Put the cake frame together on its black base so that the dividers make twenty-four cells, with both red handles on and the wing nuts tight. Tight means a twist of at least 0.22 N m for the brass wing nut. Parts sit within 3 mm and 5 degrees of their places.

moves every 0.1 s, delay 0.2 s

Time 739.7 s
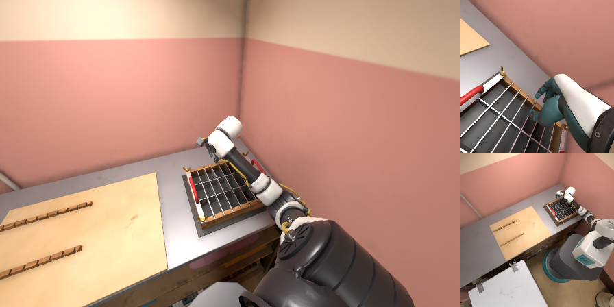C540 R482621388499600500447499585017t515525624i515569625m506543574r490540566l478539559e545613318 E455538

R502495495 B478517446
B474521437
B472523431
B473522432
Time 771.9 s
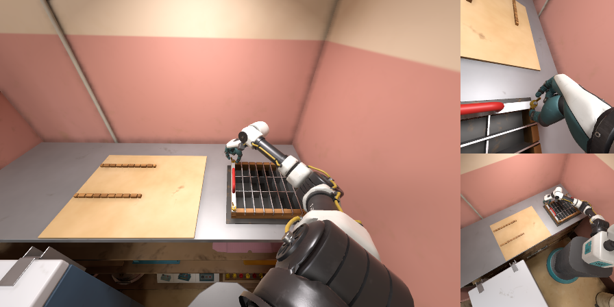C540 R505637405500600499416500555019t514525624i515572625m506544572r490540562l478539556e564597323 E455538

R500481499t502508498i501496499m500500501r500500502l501500502
R500475498t501500500i500499500r500500502
R500470499
R500469499l500500501
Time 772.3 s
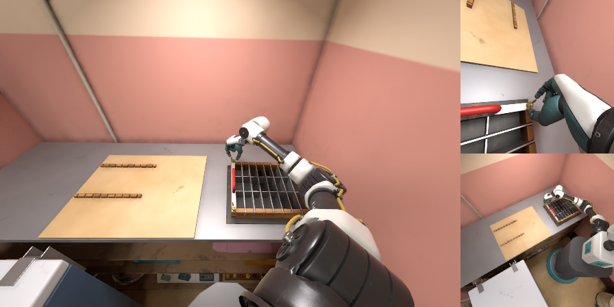C540 R505631405500600499416500555013t515528624i516568625m506543574r490540565l479539558e566594324 E455538

R499475499t500499500
hold
hold
hold
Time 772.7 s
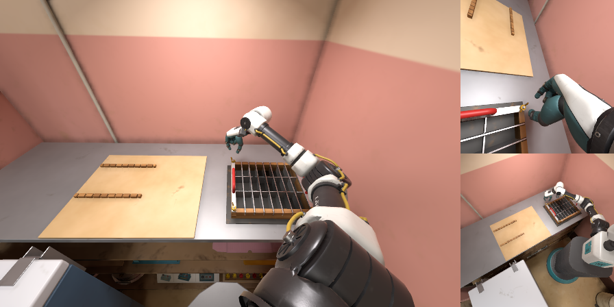C540 R505621405500600500416500555017t515525624i515569626m506543574r490540566l479539559e567588326 E455538

R500498498
hold
hold
R500475499
R499452499
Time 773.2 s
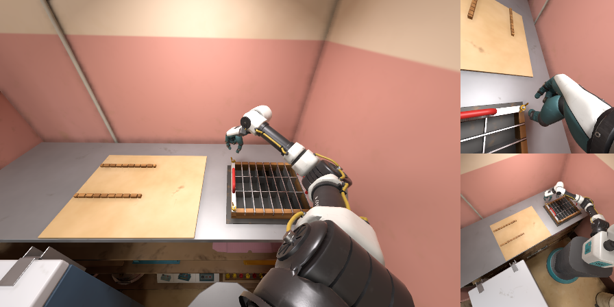C540 R505621405500600499416500555017t515525624i515569626m506543574r490540566l479539560e568588326 E455538

R493440498501502500500
R484447495500504500500
R467466492500508500500
R451484490500512500500
